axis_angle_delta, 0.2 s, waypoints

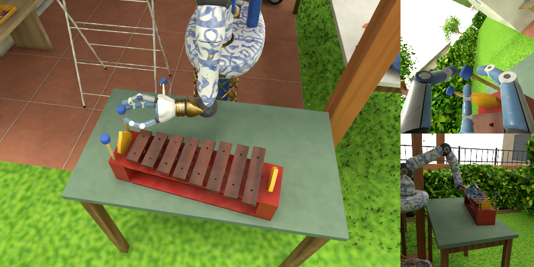R 551 -217 236, 25 -97 4, 1 -4 -100, 44, tips 0 -30 147, 25 15 147, -26 15 147. Base. Camera 1114 102 901, -60 -9 -79, -16 99 0

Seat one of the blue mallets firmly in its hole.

position: -1.2 2.1 1.9; rotation: -0.43 -0.23 -0.87 0.1; gripper: 4.3; thumb: 0.0 0.0 0.1; index: 0.0 0.0 0.0; middle: 0.0 0.0 0.0
base: 0.0 0.0 0.0
